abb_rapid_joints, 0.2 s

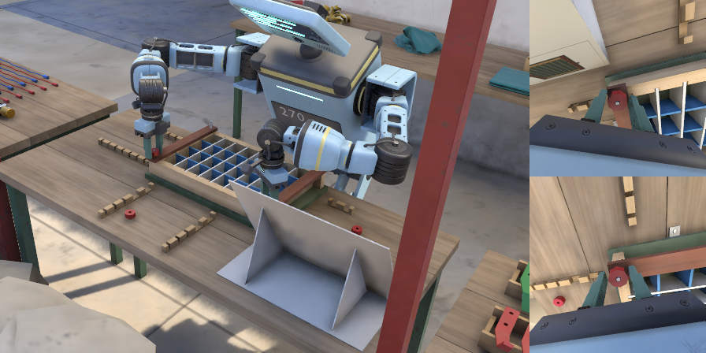R joints 123 61 -95 109 -88 89 135, 484 -324 79, 0 0 -100, -100 -4 0, 39. L joints 114 32 -84 104 88 -95 -135, 485 119 78, -1 1 -100, -47 -88 0, 39. Torso joints 389. Base. Camera 1617 846 960, -72 -47 -51, -58 82 5
T_ROB_R: MoveAbsJ [122.9,61.1,-94.6,108.6,-88.3,88.9,135.2], vmax, fine, tool0;
T_ROB_R: g_MoveTo 38.7;
T_ROB_L: MoveAbsJ [114.2,31.5,-83.7,104.4,87.9,-95.5,-135.2], vmax, fine, tool0;
T_ROB_L: g_MoveTo 38.7;
Set_torso [388.7];
Set_base [0.0,0.0,0.0];

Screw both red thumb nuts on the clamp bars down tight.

T_ROB_R: MoveAbsJ [122.0,61.2,-93.7,108.6,-88.6,89.1,109.3], vmax, fine, tool0;
T_ROB_L: MoveAbsJ [113.9,31.5,-83.6,104.2,87.7,-95.5,-109.6], vmax, fine, tool0;
Set_torso [389.6];
Set_base [0.1,0.0,0.0];
